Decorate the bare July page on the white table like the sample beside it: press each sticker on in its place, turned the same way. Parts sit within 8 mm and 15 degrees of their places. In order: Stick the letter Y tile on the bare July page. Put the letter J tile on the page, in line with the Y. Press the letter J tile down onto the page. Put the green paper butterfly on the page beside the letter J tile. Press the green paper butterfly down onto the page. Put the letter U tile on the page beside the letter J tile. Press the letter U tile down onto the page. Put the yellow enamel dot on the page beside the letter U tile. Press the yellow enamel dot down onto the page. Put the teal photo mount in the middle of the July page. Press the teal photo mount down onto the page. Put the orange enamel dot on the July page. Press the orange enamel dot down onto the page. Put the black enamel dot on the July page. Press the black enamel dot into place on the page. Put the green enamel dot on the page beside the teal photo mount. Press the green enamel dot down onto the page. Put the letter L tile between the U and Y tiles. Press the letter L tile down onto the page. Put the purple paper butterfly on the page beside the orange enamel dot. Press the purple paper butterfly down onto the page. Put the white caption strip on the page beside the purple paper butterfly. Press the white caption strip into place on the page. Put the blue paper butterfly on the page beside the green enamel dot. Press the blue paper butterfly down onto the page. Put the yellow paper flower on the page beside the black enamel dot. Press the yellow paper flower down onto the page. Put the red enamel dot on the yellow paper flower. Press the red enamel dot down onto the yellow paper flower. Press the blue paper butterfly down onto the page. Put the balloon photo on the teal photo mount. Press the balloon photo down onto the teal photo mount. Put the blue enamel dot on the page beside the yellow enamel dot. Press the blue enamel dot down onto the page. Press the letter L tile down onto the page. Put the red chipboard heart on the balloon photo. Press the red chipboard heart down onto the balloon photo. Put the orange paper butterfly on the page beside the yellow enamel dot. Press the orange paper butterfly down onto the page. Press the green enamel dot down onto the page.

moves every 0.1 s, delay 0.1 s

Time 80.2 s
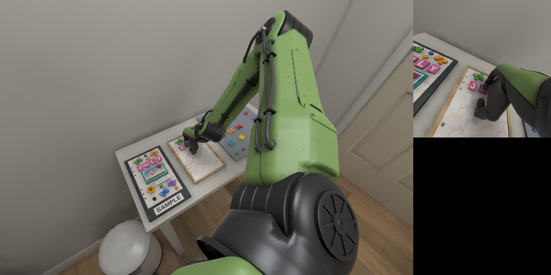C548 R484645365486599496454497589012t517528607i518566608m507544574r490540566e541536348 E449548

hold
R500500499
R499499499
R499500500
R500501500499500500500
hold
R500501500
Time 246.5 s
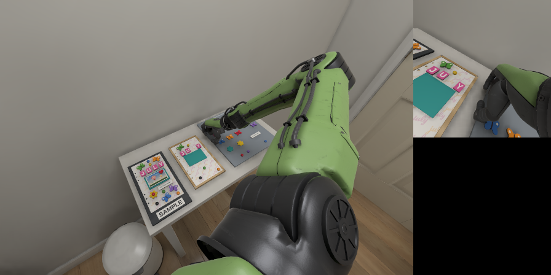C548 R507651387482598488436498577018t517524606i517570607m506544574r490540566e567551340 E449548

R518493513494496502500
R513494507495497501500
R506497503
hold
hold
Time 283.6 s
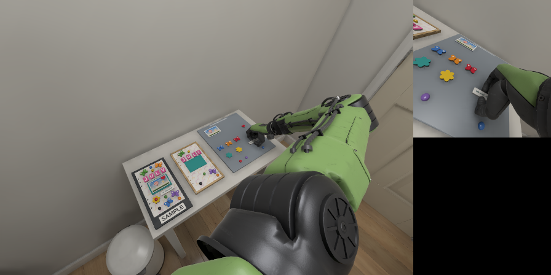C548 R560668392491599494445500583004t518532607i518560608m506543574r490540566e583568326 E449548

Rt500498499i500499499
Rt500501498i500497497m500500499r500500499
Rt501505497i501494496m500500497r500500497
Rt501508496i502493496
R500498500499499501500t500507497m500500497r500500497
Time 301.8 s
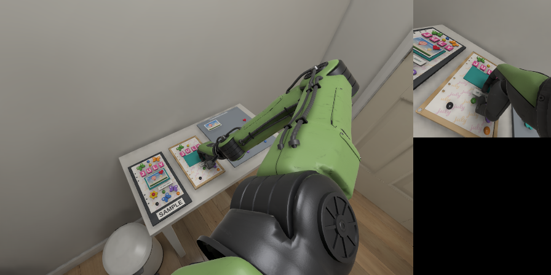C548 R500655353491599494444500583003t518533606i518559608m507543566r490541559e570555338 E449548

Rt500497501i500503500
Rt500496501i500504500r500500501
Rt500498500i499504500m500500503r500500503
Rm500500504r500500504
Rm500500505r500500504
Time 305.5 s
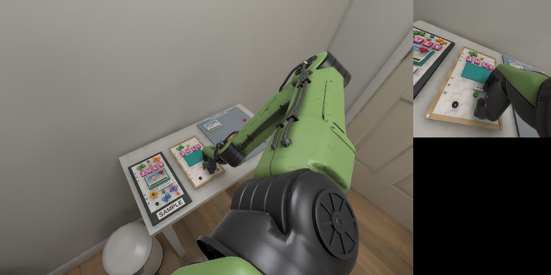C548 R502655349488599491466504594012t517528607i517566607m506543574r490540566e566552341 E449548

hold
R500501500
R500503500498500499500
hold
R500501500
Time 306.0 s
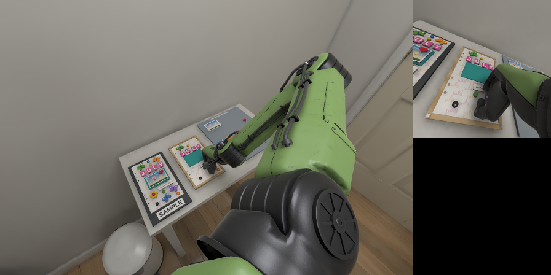C548 R502655349488599491466505594012t517528607i518566607m506543574r490540566e564552342 E449548

R501499500501500501500
R501498500
R501498500501500500500
hold
R499502499499500500500
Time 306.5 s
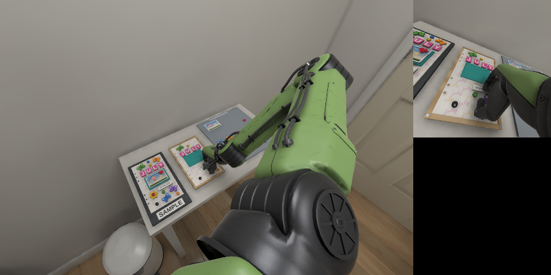C548 R503655349488599492466503594012t517528607i518566608m506543574r490540566e567553340 E449548

R499503500498500500500
R500503500
R500501500
R500499499501500500500
R500497499502501500500
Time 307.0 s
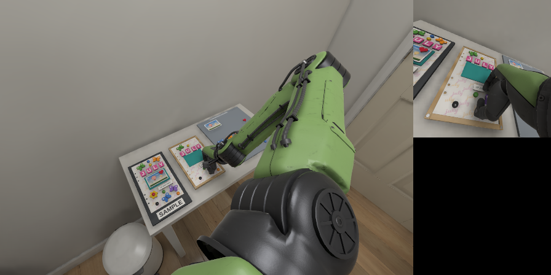C548 R502655349488599491466504594012t517528607i518566607m506543574r490540566e566552341 E449548

R500496500
R500497501501500500500
R497499508
R494501514
R495503511498499500500
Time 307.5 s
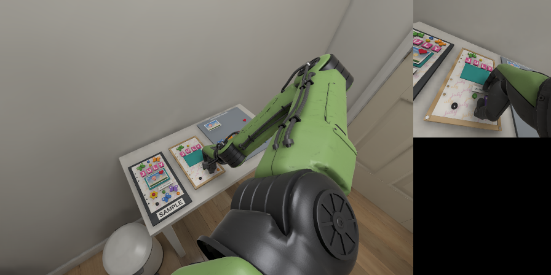C548 R502654351487599493466502594012t517528607i517566608m506543574r490540566e563551343 E449548

R498504504497499500500
R500503500498500499500
R501502498499500499500
R500501498
R500501498500499500500
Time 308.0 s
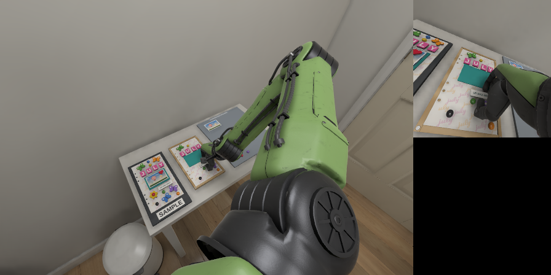C548 R501656353489599490466506594012t517528607i518566608m506543574r490540566e559548344 E449548

R501500498
hold
hold
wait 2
R500501499
hold
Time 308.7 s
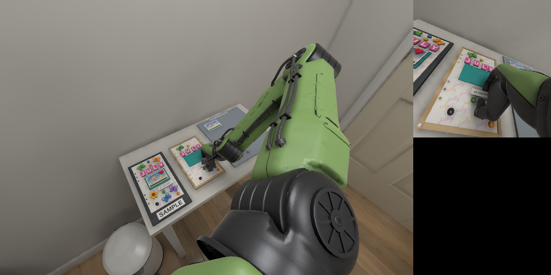C548 R501656352489599490465506593012t517528607i518566608m506543574r490540566e560549344 E449548

hold
hold
R500500499
hold
Ri499499500
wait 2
R500500499
Ri500500499
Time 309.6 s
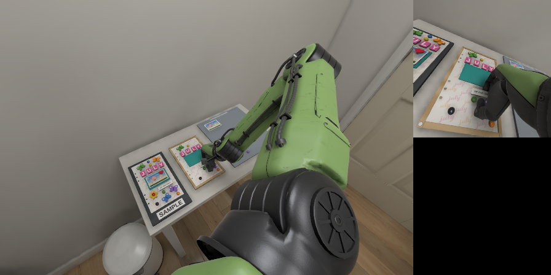C548 R501656352489599490465506593012t517528607i517566608m506543574r490540566e560549344 E449548

Ri500500499
Ri500501500
Ri500500501
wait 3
R500500499
hold
R500500500500500501500
R500500500
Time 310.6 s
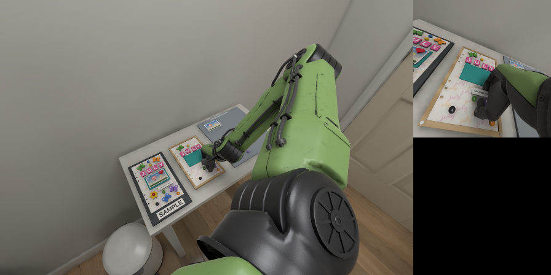C548 R501656351488599489465506593012t517528607i517566608m506543574r490540566e561550343 E449548

hold
hold
hold
R500500499
hold
hold
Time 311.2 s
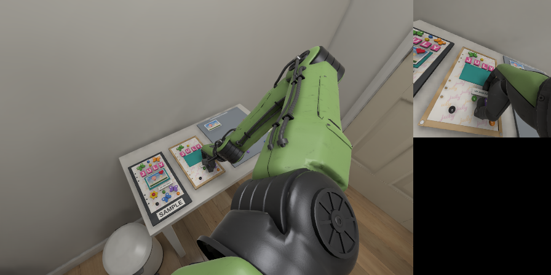C548 R502656351488599489465506593012t517528607i517566608m506543574r490540566e562550343 E449548

hold
R499500501
R499500502
R499497501502501500500
R500495498503502500500
R503495492503502500500
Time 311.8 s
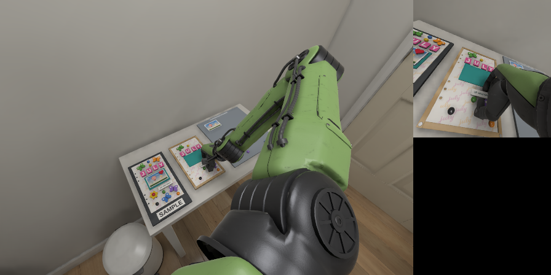C548 R501655351488599491466504594012t517528607i517566608m506543574r490540566e562550343 E449548

R505497487502502500500
R505499490
R502501496
R500501500500499500500
hold
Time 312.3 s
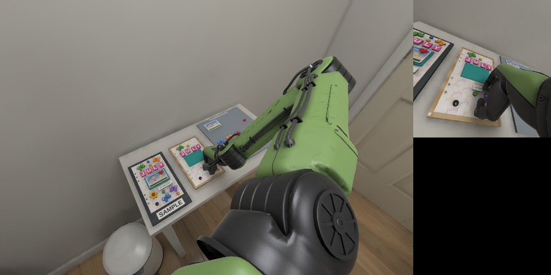C548 R503654348488599493467502595012t517528607i517566608m506543574r490540566e568554339 E449548

hold
R500500500
R499500501500499500500i500499499
R497500504502494499500t500503499i500497499m500500499
R494500508503488498500t500500499i500499500m501500500
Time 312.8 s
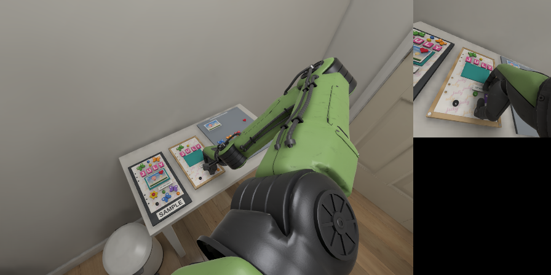C548 R503654348488599493466502594012t517528607i517566608m506543574r490540566e569554339 E449548

R493500510504485497500t500503499i500498499m500500499
R493500509504485498500t500500501i500499500m500500501
R495503506500490500500t500500501
R499506502497495502500
R500506500497497503500m500501500
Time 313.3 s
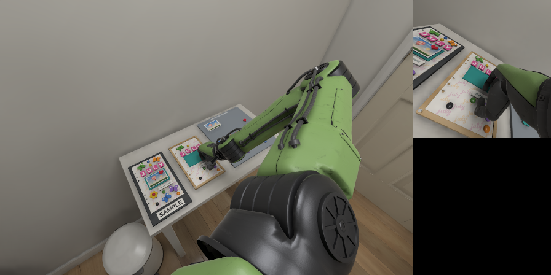C548 R500655353492600495446500584009t517530607i518564608m506543574r490540566e570555338 E449548

hold
R500501500499499501500i500500501
hold
R500501500i500501501
Rt500504500i500497501
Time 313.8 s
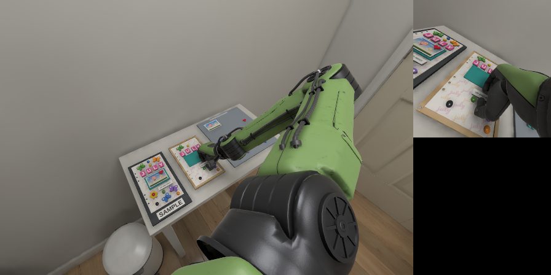C548 R500656353489599492443500582009t518529607i518563607m506544574r490540566e572557337 E449548

Rt500505500i500496501
hold
Ri501495500
Rt500502499i501495500
Rt500498500i500500499
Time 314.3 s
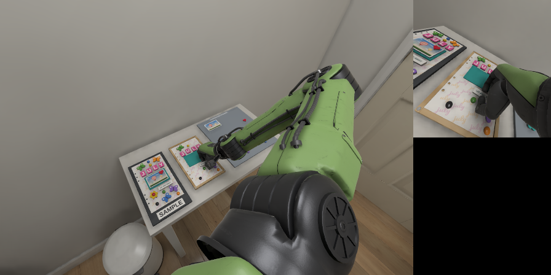C548 R500656353489599492443500582003t518534607i518560608m506544574r490540566e572557337 E449548

Rt500501498i500497498m500500499r500500499
Rm500500497r500500498
R501500499500501500500t500502499i500496499r500500497
R501497498502502498500m500500497
R500494499504503497500t501503499i501496499m500500497r500501498
R498495500t501505498i501495498m500500497r500501498
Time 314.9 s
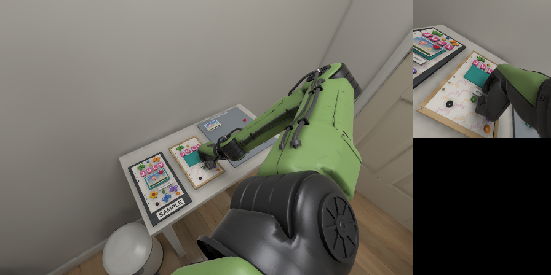C548 R500655352491599495445499584003t518533606i518559607m506544570r490541562e571556338 E449548

R498499501500500500500t501506497m500500497r500501497
R499502501499499500500t500507497i501494498m500500497
R500502500499499501500t500506497i500495498m500500499
Rt500502499i500498499m500500501r500500501
R500500500t500499500i500501500m500500502
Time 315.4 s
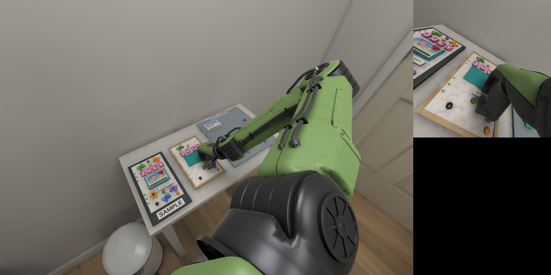C548 R500655353491599494444500583003t517533606i518559608m506544566r490541559e570555338 E449548

Rt500497501i500502500
Rt501496501i500504500
Rt500498500m500500502r500499503
Ri499503500m500500504r500499504
Rm500500505r500499504
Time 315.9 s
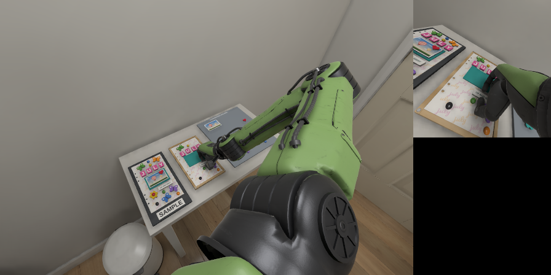C548 R500655353490599494444500583009t518530607i518563608m506544570r490541563e571556338 E449548

hold
R499498500500501499500
R500497499501502499500t500498500i500502500m500500501r500500501
R502497495501507500500
R505497492499513501500
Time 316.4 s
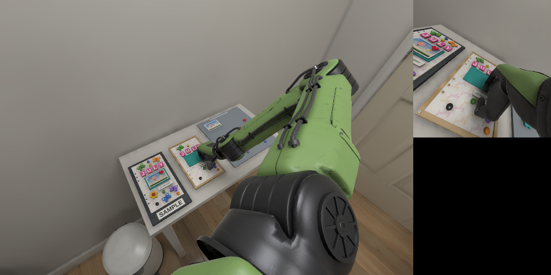C548 R500654352491599495449499586011t517529607i518566608m506544574r490540566e571555338 E449548

R507498490497516502500
R506500491497515502500
R504501495497509501500
hold
hold
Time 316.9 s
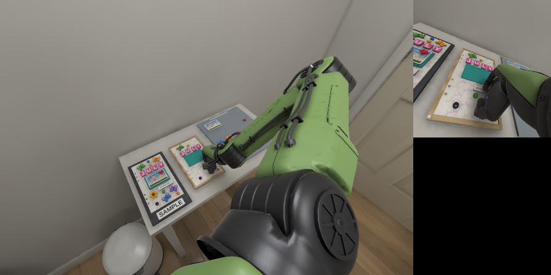C548 R502654348487599493467502594012t518528607i518566608m506544574r490540566e568554340 E449548

hold
R500501500
R500503501499499499500
R501504501498499499500
R500504500498499499500
R500503499
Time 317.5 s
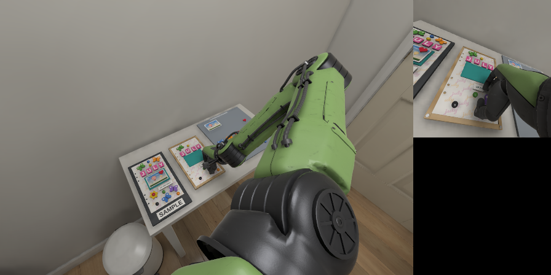C548 R503655349488599491466504594012t518528607i518566607m506544574r490540566e566552341 E449548

R500502499499500500500
hold
hold
R501499499500500500500
R501498499501500500500i500500503
R500498499
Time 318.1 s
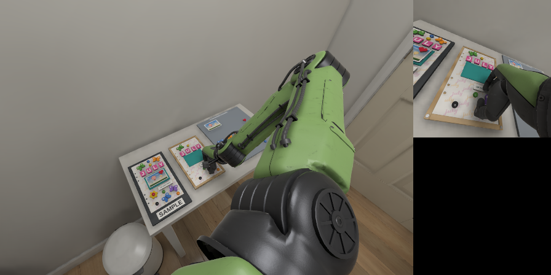C548 R503655349488599491466504594012t518528607i518566608m506544574r490540566e566553341 E449548

Ri499500501
R500502500
R500504500499500500500i500500499
hold
hold
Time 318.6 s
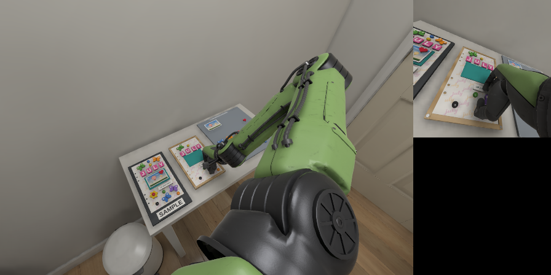C548 R502655349488599491466504594012t517528607i517566607m506544574r490540566e565552341 E449548

R500500499
R500498499501500500500
hold
hold
R500501500499500500500
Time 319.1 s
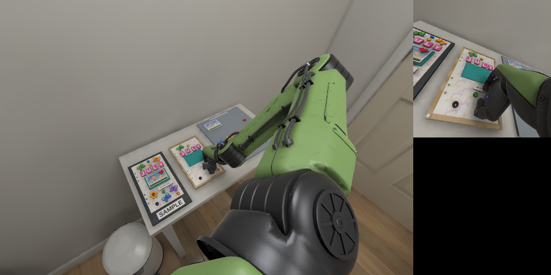C548 R502655349488599492466503594012t517528607i517566608m506544574r490540566e567553340 E449548

R500503500498499499500
hold
R500501500499500500500
R501500500500501501500
R501498499501501500500
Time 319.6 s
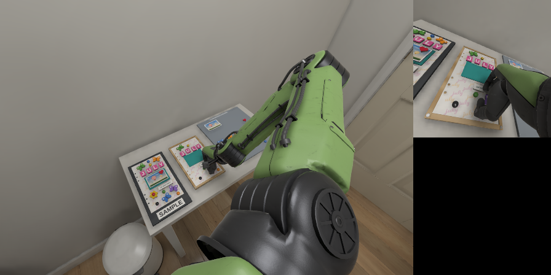C548 R502655349488599491466504594012t517528607i518565607m506544574r490540566e566552341 E449548

R501498499501500500500
R500500500
R500501500499499500500
R500502500498499499500
R500502500
